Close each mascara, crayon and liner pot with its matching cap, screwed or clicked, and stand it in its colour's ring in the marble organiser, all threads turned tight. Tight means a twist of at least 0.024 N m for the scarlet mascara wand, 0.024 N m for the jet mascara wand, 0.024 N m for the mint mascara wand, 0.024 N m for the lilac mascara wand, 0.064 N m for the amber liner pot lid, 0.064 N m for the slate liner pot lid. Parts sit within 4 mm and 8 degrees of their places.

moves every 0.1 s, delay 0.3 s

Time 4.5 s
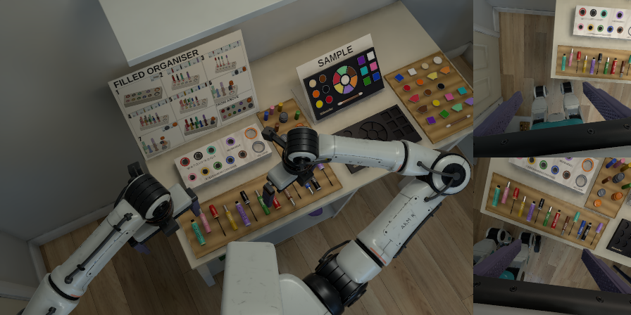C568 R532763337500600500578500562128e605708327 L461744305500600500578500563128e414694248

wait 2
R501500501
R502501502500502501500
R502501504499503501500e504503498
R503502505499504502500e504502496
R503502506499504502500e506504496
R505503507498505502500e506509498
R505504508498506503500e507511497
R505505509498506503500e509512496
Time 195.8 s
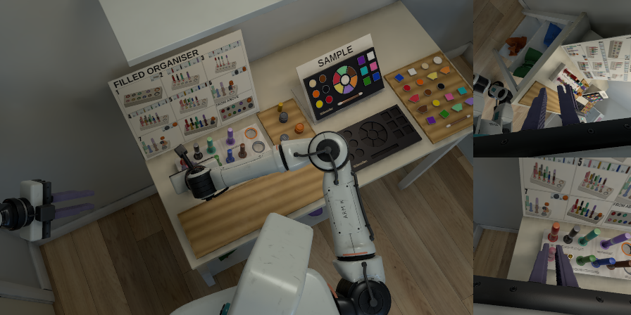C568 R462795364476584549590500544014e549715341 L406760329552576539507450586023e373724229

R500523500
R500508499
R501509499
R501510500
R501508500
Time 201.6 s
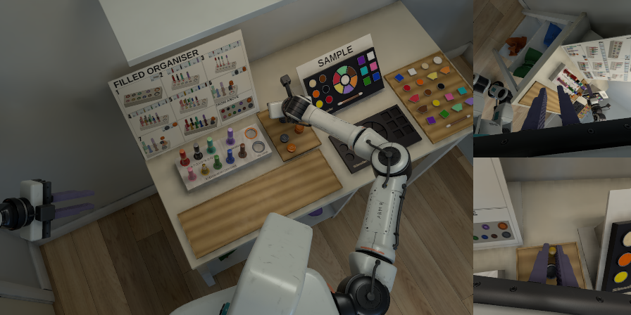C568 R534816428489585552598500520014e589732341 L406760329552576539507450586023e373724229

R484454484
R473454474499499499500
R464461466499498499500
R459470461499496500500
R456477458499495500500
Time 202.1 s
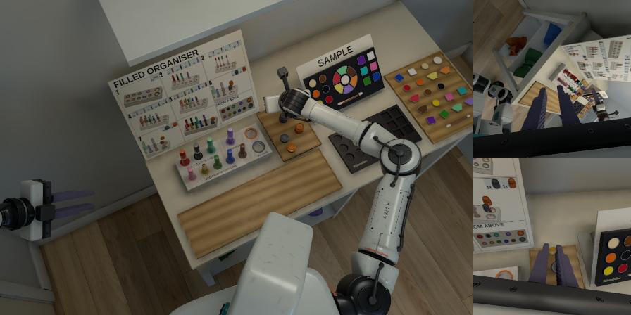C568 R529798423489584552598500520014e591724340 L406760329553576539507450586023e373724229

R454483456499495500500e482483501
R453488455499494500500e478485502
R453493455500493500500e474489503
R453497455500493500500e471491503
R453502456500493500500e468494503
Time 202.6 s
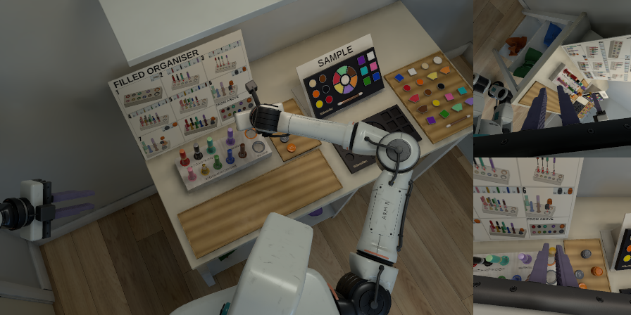C568 R506784400485585551596500528014e586713339 L406760329553576539507450586023e373724229

R454508457499493500500e466498503
R460514462499493501500e468502503
R468517470500494501500
R481518481
R491516491
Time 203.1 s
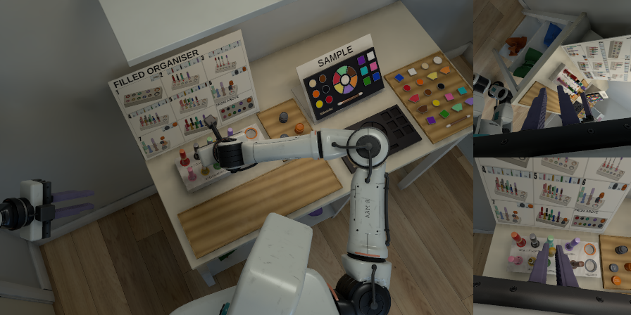C568 R478786374479585548591500541014e565709341 L406760329552576539507450586023e373724229

R497509497500499500500
R500503499500499500500
hold
hold
R500503500
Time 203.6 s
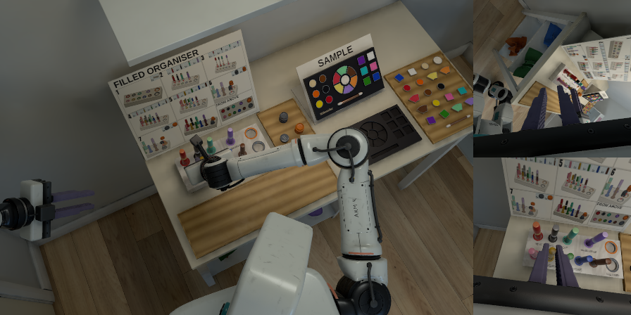C568 R473792369477585548590500544014e560712342 L406760329552576539507450586023e373724229

R500505501
R500507501
R500508500
R500509500
R500511499
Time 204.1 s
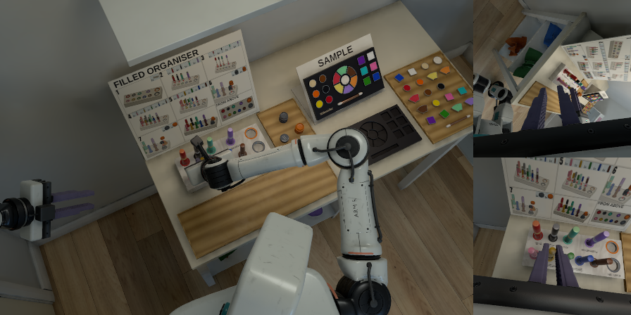C568 R473794369477585548590500544014e560712342 L406760329552576539507450586023e372724229

R500512500
R500512500
R500511500
R500509500
R501511499
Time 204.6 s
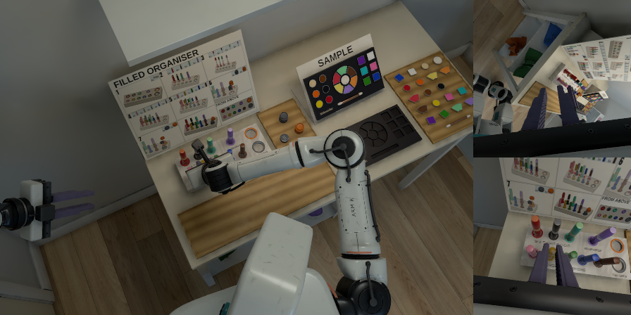C568 R473799369477585548590500544014e559716343 L406760329552576539507450586023e372724229

R501512500
hold
hold
R501506499
R501502499
R501501500
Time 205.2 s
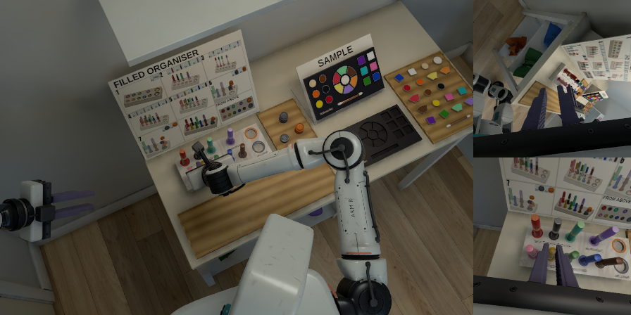C568 R472801369476584549590500544014e558717343 L406760328552576539507450586023e372724229

hold
hold
hold
R500501500499500500510
R500501500499500500508
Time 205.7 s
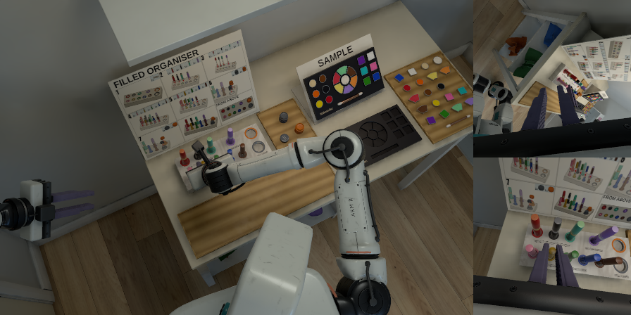C568 R473801369476585548590500544014e558717343 L406760329552576539507450586023e372724229

R500501499500500500500
hold
hold
hold
R501498500
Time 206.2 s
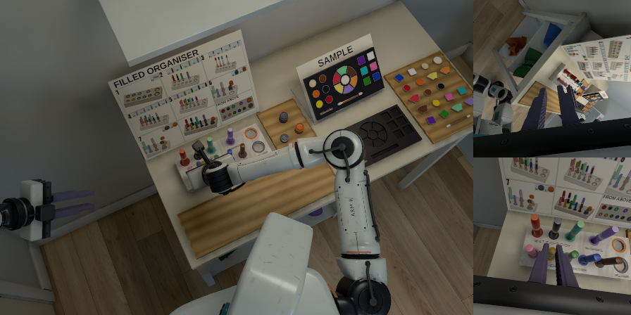C568 R473801369476585548590500544022e558717343 L406760329552576539507450586023e373724229

R503490495
R506481491
R514475494
R524474501498501499515
R539480514496504499500
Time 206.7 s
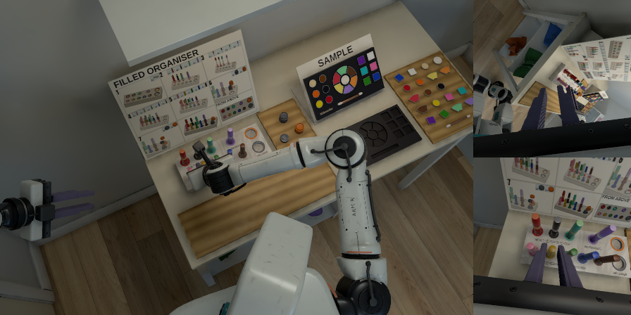C568 R474797367476585548590500544022e560714342 L406760329553576539507450586023e373724229

R551488525495505499500
R557495531494506498500e549500491
R558500533494506498500e544502489
R558505535495506498500
R558509535495506497500
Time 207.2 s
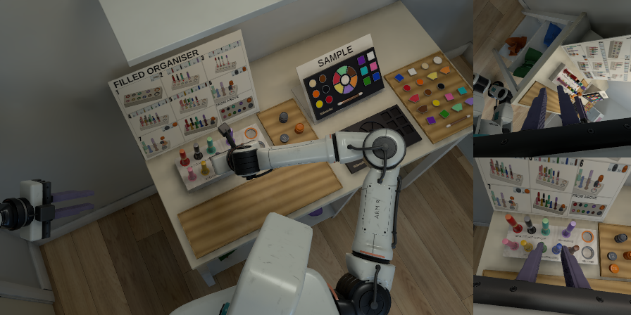C568 R497787375481588543593502538037e583710339 L406760329553576539507450586023e373724229

R557513535495507497500
R555515535495507498500
R554521534495506498500
R552525532496506497500e509513498
R543530527497505497500e502510501
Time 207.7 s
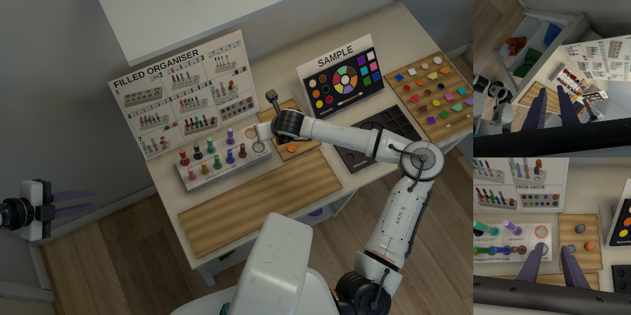C568 R529793395489593535596502527037e600717334 L406760329553576539507450586023e373724229

R531532521498503498500
R518527512
R508520505
R503510502
R500503501
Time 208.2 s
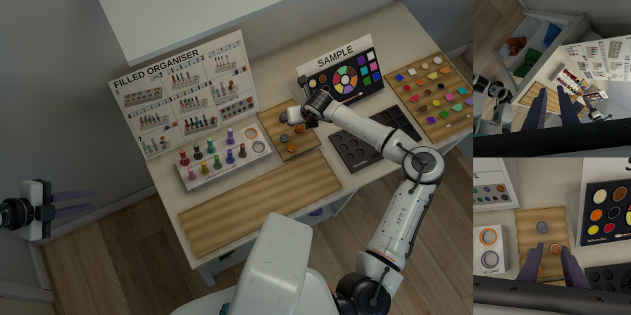C568 R549807407494595530598500520037e602722334 L406760329552576539507450586023e373724229

hold
hold
R500505500
R500510500
R500513500
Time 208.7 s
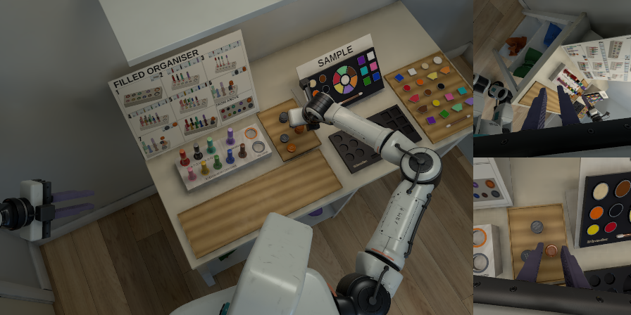C568 R550811408494595530598500520037e602725334 L406760329552576539507450586023e373724229

R500513500
R500510500
R500506500500500500463
R500503500
hold
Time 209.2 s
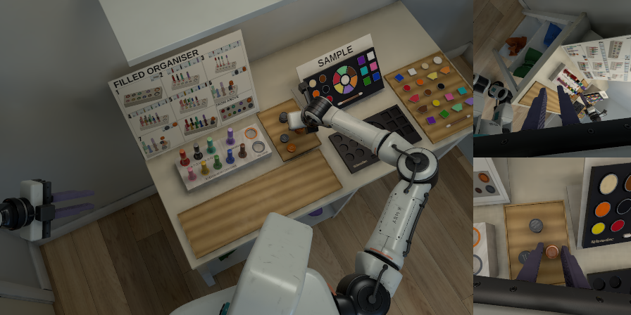C568 R550817408494595530598500520037e601727335 L406760329552576539507450586023e373724229

hold
hold
hold
R500498500
R498490499
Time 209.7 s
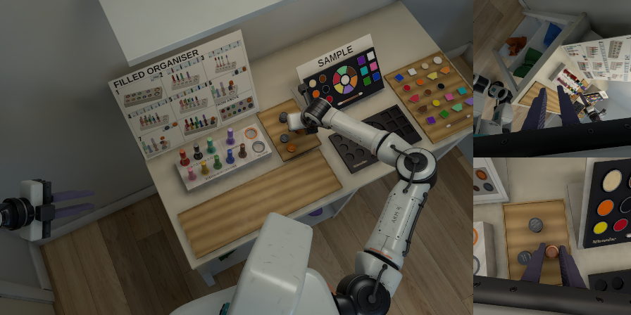C568 R550818408494595530598500520028e601728335 L406760329552576539507450586023e373724229

R492481499500498500500
R475476496500494500500
R457475493500491500500
R445481491499490500500
R438488490499489500500e464491513
R442495491500490500500
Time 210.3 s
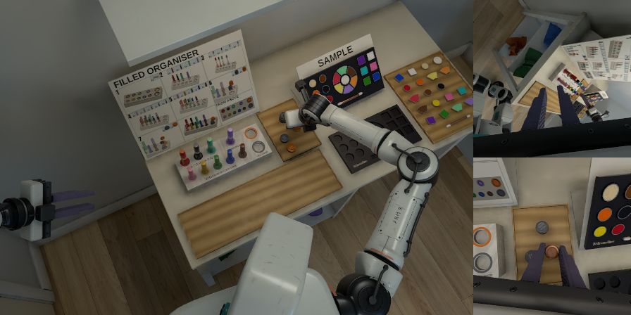C568 R545811407492595530597500524028e600725336 L406760329552576539507450586023e372724229

R451500492501492500500
R467506494500494501500
R481508497
R492505499500499501500
hold
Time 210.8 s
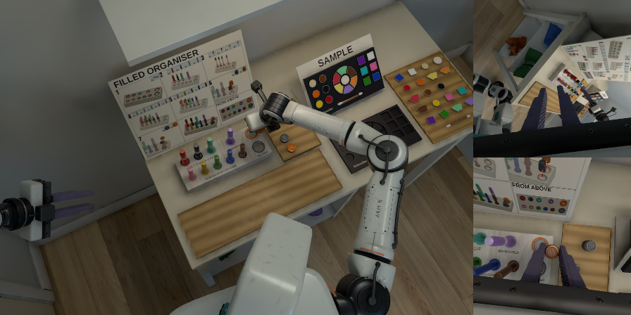C568 R514805402488595528591499541028e582722342 L406760329552576539507450586023e373724229

R500500500
hold
hold
R500503499
R500506499
R500508500
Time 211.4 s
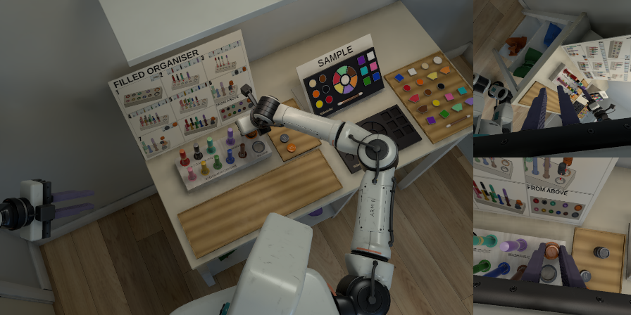C568 R509808402486595527590500544028e579724343 L406760329552576539507450586023e373724229

R500508500
R500507500
R500504500501500500510
R500502500500500500508
R500500500500500500500
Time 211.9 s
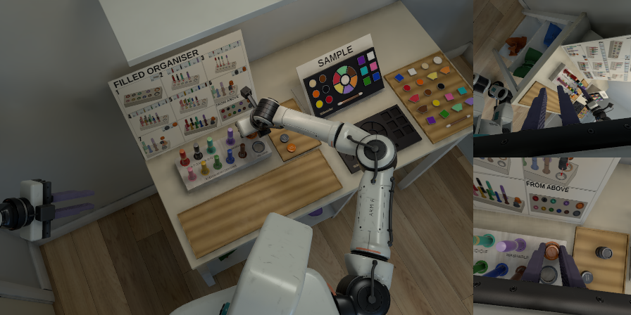C568 R509811401486595527590500544028e579725343 L406760329552576539507450586023e373724229

hold
hold
hold
hold
hold
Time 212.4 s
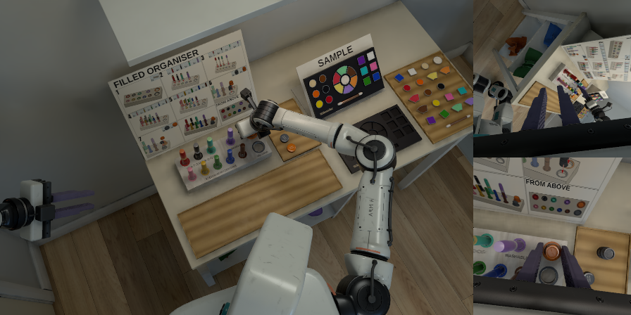C568 R509812401486595528590500544036e579726343 L406760329552576539507450586023e373724229

R500490500
R502481501
R511480506500504500500
R523486514499508500500
R537494524499511500500
R548502529500513500500
R547509528500512500500e511505498
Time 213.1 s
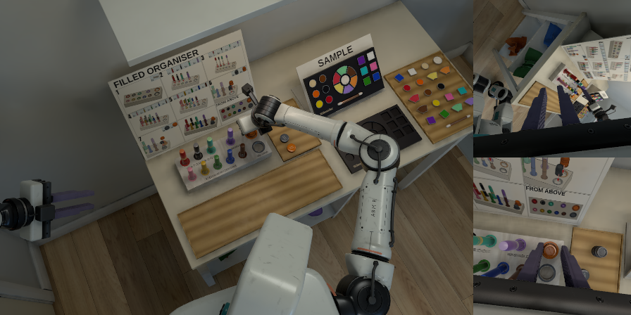C568 R511806402487595528591500542036e580723343 L406760329553576539507450586023e373724229

R539513524500509500500
R525514516501506499500
R513513508501503499500
R504508503
hold
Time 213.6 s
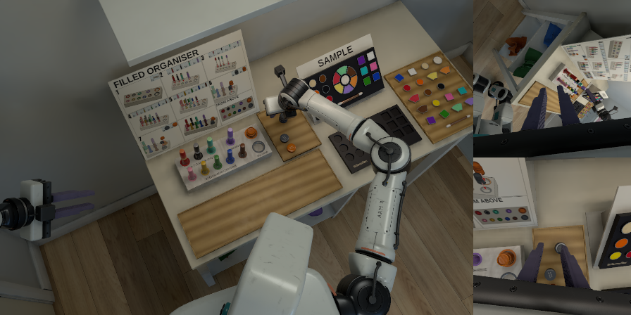C568 R534807416493595529598501522036e586725341 L406760329552576539507450586023e373724229

hold
R500500500
R500501500
R500505500
R500510499
R500513500
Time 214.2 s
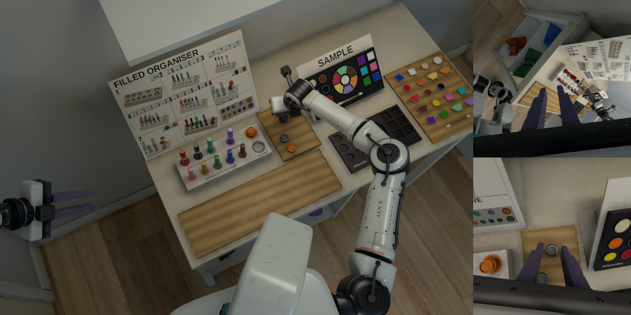C568 R537811419494595530598500520036e587727341 L406760329552576539507450586023e373724229

R500512500
R500510500
R500507500
hold
hold
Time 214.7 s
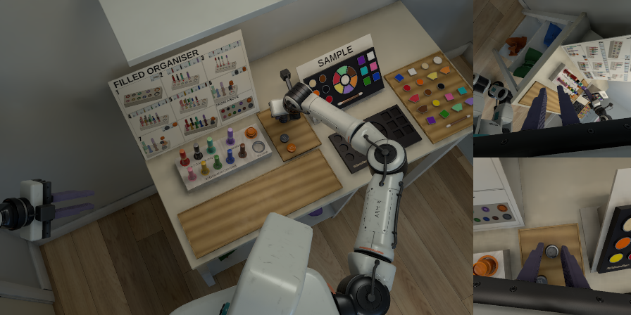C568 R537817418494595530598500520036e586730342 L406760329552576539507450586023e372724229

R500500500500500500463
hold
hold
hold
R500498500
R499490498500499500500
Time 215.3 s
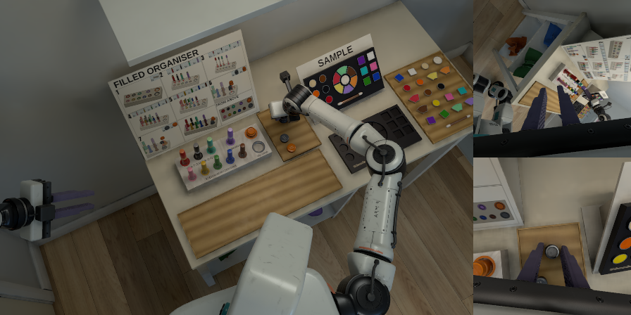C568 R537818419494595530598500520028e586731342 L406760329552576539507450586023e373724229

R496480495500498500500
R487476483500495500500
R478477471499492500500
R472481463499490500500
R469487459499490500500e505486496
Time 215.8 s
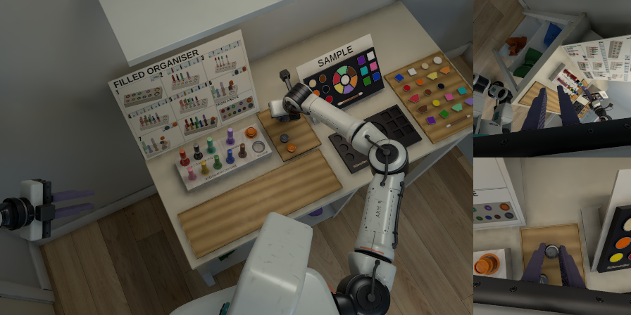C568 R536813418494595530598500521028e587728341 L406760329553576539507450586023e373724229

R469494458500490500500e501489498
R471500462500491500500e499493499
R479506473499494501500e496498501
R488509484499496501500
R495506493
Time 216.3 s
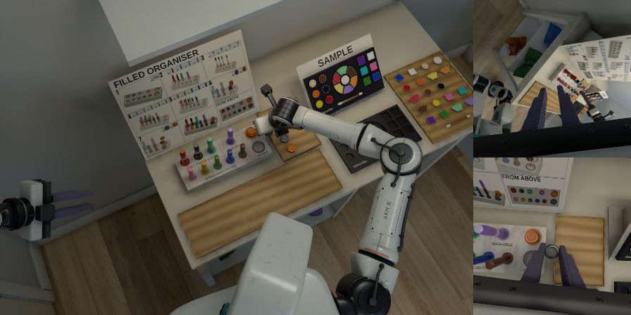C568 R520805395488595529592499540028e590720339 L406760329553576539507450586023e373724229

R499502498
hold
hold
R500503500
R501506500
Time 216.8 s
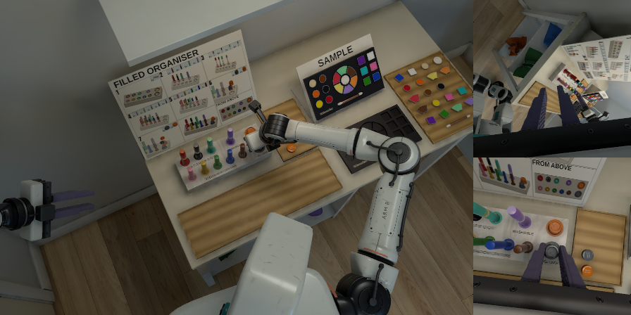C568 R515807389486595528590500544028e589721340 L406760329552576539507450586023e373724229

R501508500
R500509500
R500507500
R500505500500500500510
R500502500500500500509
hold
